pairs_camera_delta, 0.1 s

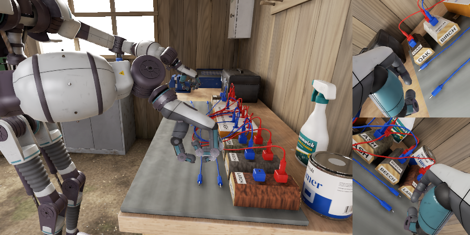R 57 116 533, 6 100 7, 99 -5 -11, 4, tips 24 41 133, 27 75 135, 8 54 93. L 95 -178 1351, 12 83 54, -99 6 12, 4, tips 24 -41 133, 26 -76 135, 9 -55 93. Base. Camera 377, 0 -94 -33

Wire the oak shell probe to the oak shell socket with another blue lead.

R: position x=-1 y=+12 z=+2 rotation rx=-0.4 ry=-0.4 rz=-0.1 grip=-1 thumb thumb_x=+0 thumb_y=+0 thumb_z=+0 index index_x=+0 index_y=+0 index_z=+0 middle middle_x=+0 middle_y=+0 middle_z=+0 | L: position x=-2 y=+10 z=+5 rotation rx=+0.5 ry=-0.1 rz=+0.1 grip=-1 thumb thumb_x=+0 thumb_y=-1 thumb_z=+0 index index_x=+0 index_y=+1 index_z=+0 middle middle_x=+0 middle_y=+0 middle_z=+0 | base forward=+0 left=+0 turn_left=+0.0
